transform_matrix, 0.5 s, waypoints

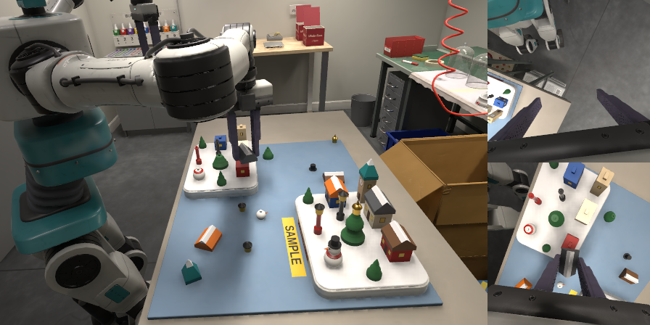R 391 -294 111, -1 -1 -100, 97 -26 -1, 39. L 373 235 264, 0 0 -100, 0 100 0, 128. Base. Camera 42 -856 473, 45 74 -51, 83 -55 -6
right matrix: 0.262 0.965 -0.007 0.391 0.965 -0.262 -0.005 -0.294 -0.007 -0.005 -1.000 0.111; gripper: 0.039
left matrix: -1.000 0.000 0.001 0.373 0.000 1.000 0.001 0.235 -0.001 0.001 -1.000 0.264; gripper: 0.128
base: 0.000 0.000 0.000

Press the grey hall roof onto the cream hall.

right matrix: 0.507 0.862 0.001 0.439 0.862 -0.507 0.002 -0.200 0.002 0.000 -1.000 0.106; gripper: 0.000
left matrix: -1.000 0.000 0.000 0.373 0.000 1.000 0.000 0.235 0.000 0.000 -1.000 0.264
